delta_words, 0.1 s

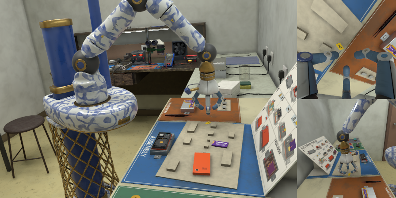R 213 422 1010, 2 99 11, 20 -11 97, 42, tips 0 -29 133, 25 14 133, -25 14 133. Base. Camera 474, -3 32 95, 100 10 0

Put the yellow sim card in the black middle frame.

R left 1 near 5 tipnear 2 cw 1 close 10t500502500i495497499m505497499 B500500500
